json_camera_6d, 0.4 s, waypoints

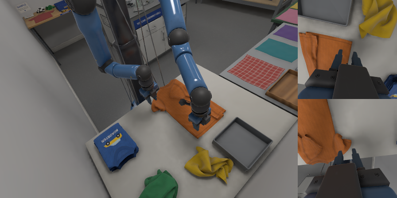R 20 6 858, 20 58 79, -76 60 -25, 30. L 250 130 717, 24 62 75, -77 59 -25, 32. Base. Camera 796, -16 -61 -78
{"right": {"position": [0.020, 0.006, 0.858], "rotation": [0.615, 0.555, -0.561, -0.764, 0.597, -0.247], "gripper": 0.030}, "left": {"position": [0.250, 0.130, 0.717], "rotation": [0.597, 0.515, -0.615, -0.765, 0.595, -0.246], "gripper": 0.032}, "base": [0.000, 0.000, 0.000]}

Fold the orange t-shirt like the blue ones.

{"right": {"position": [0.017, 0.009, 0.858], "rotation": [0.615, 0.555, -0.560, -0.763, 0.599, -0.243], "gripper": 0.030}, "left": {"position": [0.247, 0.133, 0.716], "rotation": [0.597, 0.516, -0.615, -0.765, 0.597, -0.242], "gripper": 0.032}, "base": [0.000, -0.003, -0.002]}
